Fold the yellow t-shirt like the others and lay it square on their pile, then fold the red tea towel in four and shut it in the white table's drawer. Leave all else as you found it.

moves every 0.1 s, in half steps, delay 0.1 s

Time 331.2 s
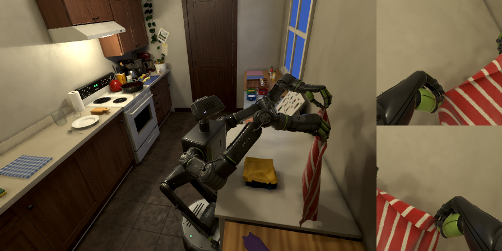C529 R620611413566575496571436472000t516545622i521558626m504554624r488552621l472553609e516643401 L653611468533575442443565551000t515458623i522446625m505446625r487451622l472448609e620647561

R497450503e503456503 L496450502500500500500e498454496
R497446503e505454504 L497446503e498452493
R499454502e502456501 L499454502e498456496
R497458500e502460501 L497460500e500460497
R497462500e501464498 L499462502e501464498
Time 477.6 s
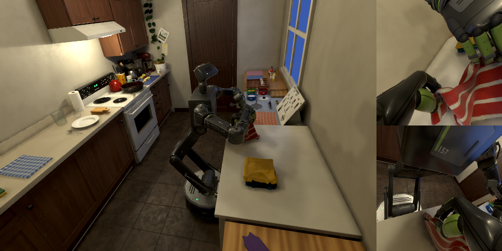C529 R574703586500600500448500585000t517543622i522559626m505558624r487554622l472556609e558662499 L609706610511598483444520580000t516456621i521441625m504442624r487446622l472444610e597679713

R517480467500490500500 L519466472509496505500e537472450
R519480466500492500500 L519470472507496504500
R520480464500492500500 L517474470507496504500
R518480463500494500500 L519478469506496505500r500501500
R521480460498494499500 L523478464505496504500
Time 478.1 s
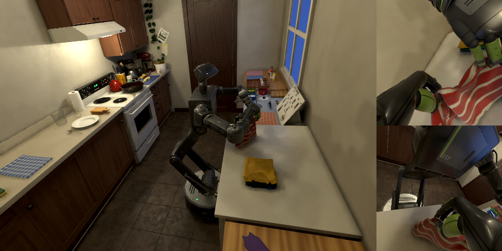C529 R579698577500600500440499580000t517543622i522559626m505558624r487554622l472556609e556659497 L614698603506600493440509580000t516456621i521441625m504442624r487446622l472444610e606673699

R522482459498494499500 L524478463505496504500
R525484455500494500500 L524480460505496504500
R526484454500496500500 L525480458504496501500
R527482452500496500500 L526482457504498501500
R529482451500496500500 L528482455503496503500
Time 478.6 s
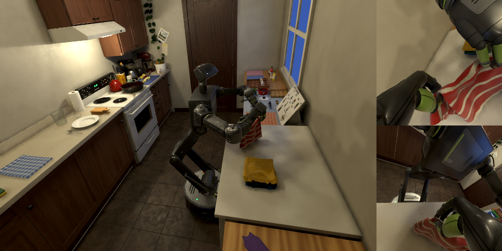C529 R587694565500600500436500577000t517543622i522559626m505558624r487554622l472556609e553658496 L621693592502600498437503578000t516456621i521441625m504442624r487447622l472444610e612669685

R531484448498496499500 L529484454502496501500
R533484446 L530486452502496501500
R533484446e504488501 L530488449500496500500
R532484451500498500500e506488502 L527490452500496500500
R519490469e506494502 L516494472
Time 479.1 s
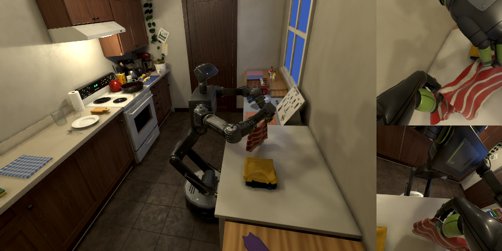C529 R596690550500600500435500576000t517543622i522559626m505558624r487554622l472556609e553656495 L629690579500600500435500576000t516456621i521441625m504442624r487447622l472444610e614665670

hold
L499496504i500512496
hold
hold
Lm501505498
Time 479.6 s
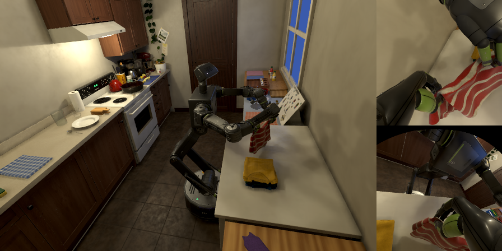C529 R599689546500600500434500575000t517543622i522559626m505558624r487554622l472556609e553655496 L631689575500600500434500575000t516456621i522442625m504443624r487447622l472444610e614664667

hold
L499498504
hold
hold
hold
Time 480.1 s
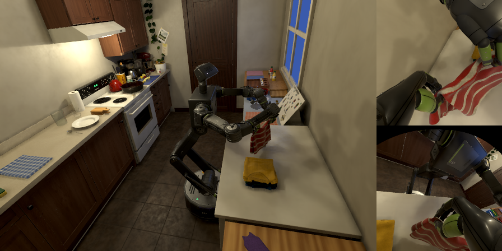C529 R599689546500600500434500575000t517543622i522559626m505558624r487554622l472556609e553655496 L632689575500600500434500575000t517456621i522442625m504443624r487447622l472444610e614664667

hold
hold
hold
hold
hold
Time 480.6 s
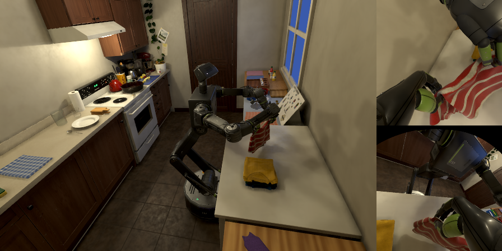C529 R599689546500600500434500575000t517543622i522559626m505558624r487554622l472556609e553655496 L632689575500600500434500575000t517456621i522442625m504443624r487447622l472444610e614664667

hold
hold
hold
hold
hold
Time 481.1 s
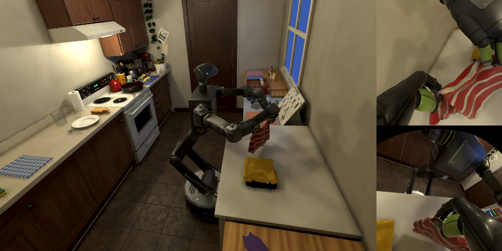C529 R599689546500600500434500575000t517543622i522559626m505558624r487554622l472556609e553655496 L632689575500600500434500575000t517456621i522442625m504443624r487447622l472444610e614664667

hold
hold
hold
hold
hold
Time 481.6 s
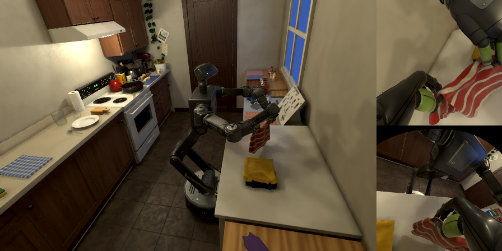C529 R599689546500600500434500575000t517543622i522559626m505558624r487554622l472556609e553655496 L632689575500600500434500575000t517456621i522442625m504443624r487447622l472444610e614664667

hold
hold
hold
hold
hold
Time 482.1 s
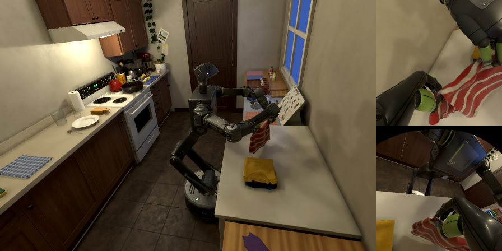C529 R599689546500600500434500575000t517543622i522559626m505558624r487554622l472556609e553655496 L632689575500600500434500575000t517456621i522442625m504443624r487447622l472444610e614664667

hold
hold
hold
L497498503504506495500
R497500500 L497502503508512491500
R497502500 L497502503508514488500
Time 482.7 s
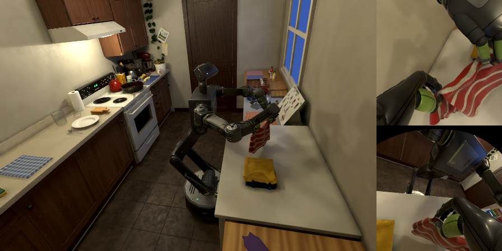C529 R599689546500600500434500575000t517543622i522559626m505558624r487554622l472556609e553655496 L632689575502600502436500577000t517456621i522442625m504443624r487447622l472444610e614664667

R496504502 L499504502508514488500
R496504502 L499504504508514488500
R496504502 L497502503508514488500
R497502500 L497502503508514488500
R497502500 L497504503506512490500
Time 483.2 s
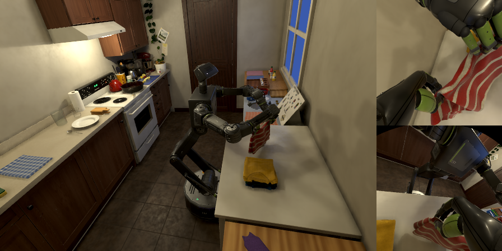C529 R598691546500600500434500575000t517543622i522559626m505558624r487554622l472556609e552656495 L632691575514599509447500585000t517456621i522442625m504443624r487447622l472444610e614662666

hold
L499498504501502498500
hold
hold
hold
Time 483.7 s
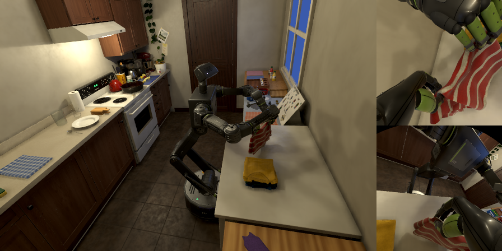C529 R598691545500600500434500575000t517543622i522559626m505558624r487554622l472556609e552656495 L632691576518598511451500587000t517456621i522442625m504443624r487447622l472444610e614662666

L499498502
hold
R499496504
hold
hold
R497498503
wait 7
R496504505498500499500 L498504506500500497500
R493512505497500497500 L496512507498500496500
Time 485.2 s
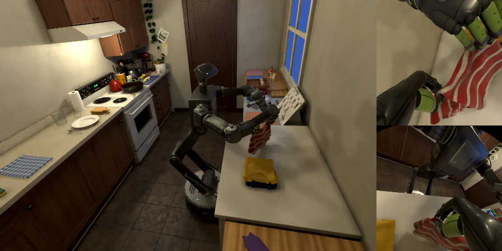C529 R598691546500600500434500575000t517543622i522559626m505558624r487554622l472556609e552656495 L632691575518598511451500587000t517456621i522442625m504443624r487447622l472444610e614662666

R492516506497500497500 L495516509497500497500
R492518509497500497500 L494518510495500496500
R491518511495500496500 L494520513495500496500
R488520511495500496500 L493520515495500496500
R487522512495500496500 L490522515495500496500
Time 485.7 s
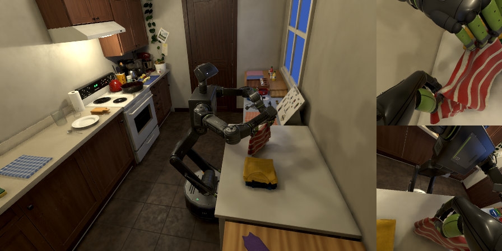C529 R597696547502600497434504575000t517543622i522559626m505558624r487554622l472556609e551658494 L631696577521597508451504587000t517456621i522442625m504443624r487447622l472444610e614666670

R487524515494500495500 L489522517493500496500
R486524520492500494500 L487526521493500496500
R485526521492500494500 L485528524493500496500e494518532
R482528524492500494500e500500500 L482528524491500495500
R481530526492500494500 L482528524490500494500
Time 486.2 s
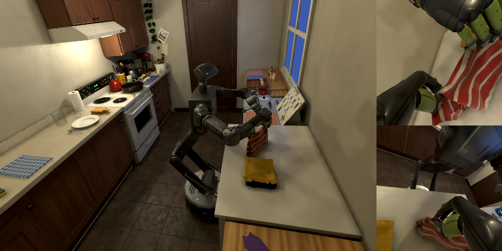C529 R593703551508599492434511574000t517543622i522559626m505558624r487554622l472556609e550660494 L629703581525597502451511587000t517456621i522442625m504443624r487447622l472444610e613672677

R479528527491500492500 L479530527490500494500
R478532529491500492500 L480532530490500494500
R477532533491500492500 L477534533488500495500
R476532535489500491500 L476534535488500495500
R474534536489500491500 L474532536487500494500
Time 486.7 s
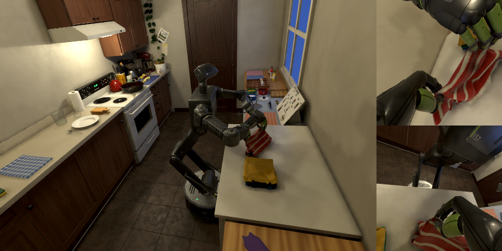C529 R588712557515598483435522573000t517543622i522559625m505558624r487554622l472556609e550662494 L624712588530595492452522585000t517456621i522442625m504443624r487447622l472444610e608680689

R473534535489500491500 L474532536485500495500
R473532535488500490500 L474532536485502495500
R474530536488500490500 L476532535485502495500
R473532535488500490500 L476532535484500494500
R474532533488500490500 L476532535484500494500
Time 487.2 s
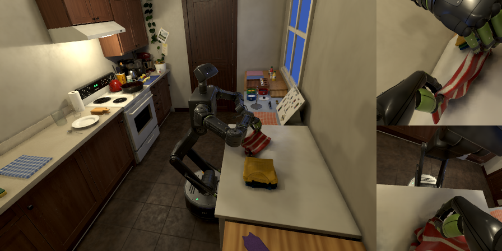C529 R582721566524593473438536570000t517543622i522558625m505558624r487554622l472556609e555665497 L617721597534592480454535582000t517456621i522442625m504443624r487447622l472444610e598690704

R474528533488500490500 L474530533485502495500
R476526532489500491500 L474526533485502495500
R476524532492500494500 L477522533488500495500
R476522532494500495500 L477520530490500497500
R477520530494500495500 L477518530488502498500
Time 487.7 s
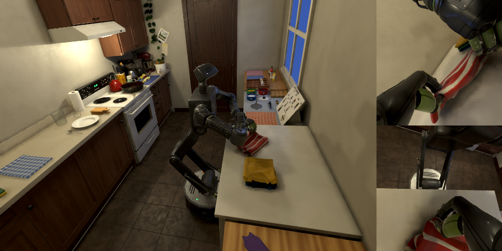C529 R576729575532588464442548566000t517543622i522558625m505558624r487554622l472556609e563670505 L611729606538586468457548576000t517456621i522442625m504443624r487447622l472444610e584695717

R478518529494500495500 L477518530490502497500e459496536
R478514526495500496500 L478516529491502498500
R481512523 L479514524493502499500
R482510521 L483510523493502499500
R483508520 L486506520
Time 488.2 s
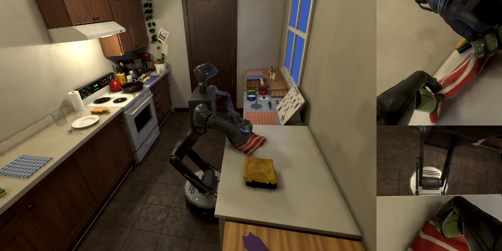C529 R570734583535585460444553564000t517543622i522558625m505557624r487554622l472556609e569674513 L605734614539583459459555573000t517456621i522442625m504443624r487447622l472444610e573695726

R484506518 L486506517496502499500
R486504517 L486506517494502500500
R487504515 L486504517
R487502512 L488502514499502502500
R492500506 L492500506
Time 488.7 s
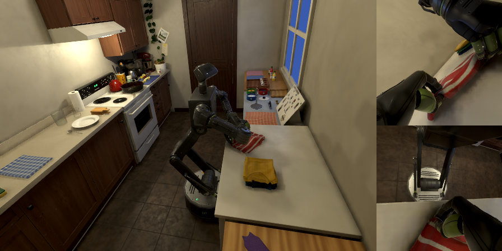C529 R567736588535585461444553564000t517543622i522558625m505557624r487554622l472556609e572677518 L602736619538581455460558571000t517456621i522442625m504443624r487447622l472444610e566693731

Li498512496
R498500499498500499500
Ll501501500
Lt501486494
hold
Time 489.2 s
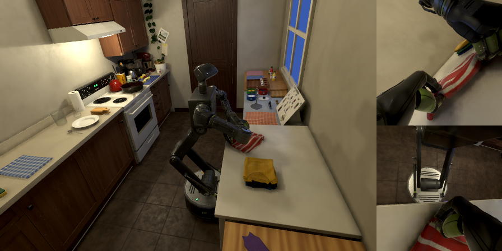C529 R566736589535585460444553564000t517543622i522558625m505557624r487554622l472556609e573678520 L601736620538581455460558571000t516456621i521442625m504443624r487447622l472444610e565692732

Lm500505498
R498498496 Lr500501500
R500500494 L498498496
R498500496
hold
hold
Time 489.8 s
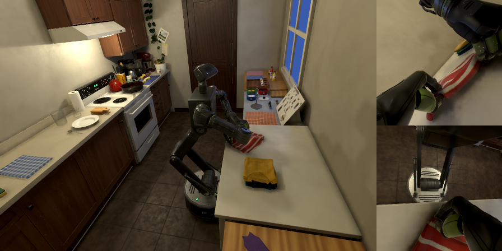C529 R566736588535585460444553564000t517543622i522558625m505557624r487554622l472556609e573678519 L601736619538581455460558571000t516456622i521442625m504443624r487448622l473445610e566692732

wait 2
Rt501515494i499489496m500497499 Lt501488495
Rt500506498i499493498m500498500r500501500l500502500 Lt500496499i500507498m500503500r500498500l500498500
Rt499494501i499500499m500502501r500505500l500506500 L497500500t499507502i500500499m500498501r500493500l500495500
Rt498490502i500502500m500503501r500506500 Lt499510503i500498500m500497501r500492500l500492500
Rt498490502i500502500m499503501l500505500 Lt499511502m500496500l500494500
Rt499493501 Lm500498500
R497498500t500495500i500504500m500503500r500504500l500504500 Lt500505500i500496500m500497500r500496500l500496500
Ri500503500
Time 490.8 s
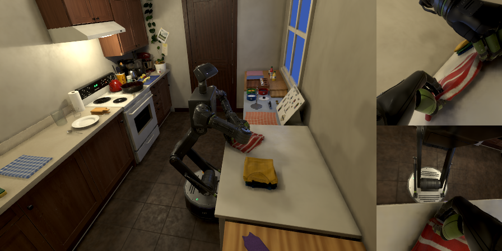C529 R566736588535585460444553564012t515533625i521560625m504560625r487560622l472562609e573678519 L601737619538581455460558571012t515467624i521440625m504440625r487440622l473438610e565692732

L497498500
Lm500499500
Rt500497500i500503500m500503500r500503500l500503500 Lt500503500i500497500m500496500r500497500l500497500
R497498500
Rl500503500
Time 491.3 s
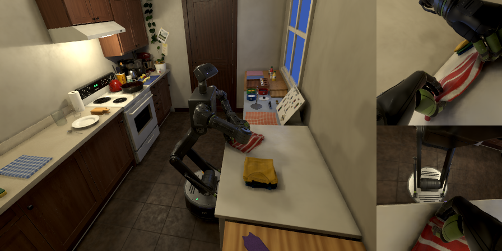C529 R566736589535585460444553564020t515529624i521564625m504564625r487565622l472567609e573678520 L601737620538581455460558571019t515470624i521436625m504436625r487435622l473433610e565692732

hold
Rt500497500i500503500m500504500r500503500l500504500 L497498500t500504500i500497500m500497500r500497500l500497500
R497500500i500503500l500503500
R496498502t500496500i500504500m500504500r500504500l500504500 L496498502t500504500i500496500m500497500r500496500l500496500
R493496505502500501500 L493496505t500504500
R491492508502502501500t500497500i500503500m500502500r500503499l500503500 L491494508502502501500t500505501i500497501m500497500r500497500l500497500
